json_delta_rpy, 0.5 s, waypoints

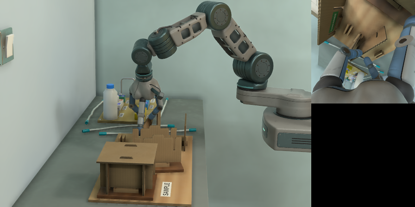R 596 87 124, -1 -34 -94, 100 -4 1, 12, tips 0 -16 158, 124 0 138, 0 16 157, -124 0 138. Base. Camera 333 1872 651, 12 -96 -26, -99 -13 1

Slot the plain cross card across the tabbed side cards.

{"arm": {"position": {"x": -0.6, "y": -0.1, "z": -23.5}, "thumb": {"thumb_x": 0.0, "thumb_y": 0.5, "thumb_z": 0.0}, "index": {"index_x": -0.4, "index_y": 0.0, "index_z": 0.7}, "middle": {"middle_x": 0.0, "middle_y": -0.5, "middle_z": -0.1}, "ring": {"ring_x": 0.2, "ring_y": 0.0, "ring_z": 0.0}}, "base": {"forward": 0.1, "left": 0.0, "turn_left": 0.0}}
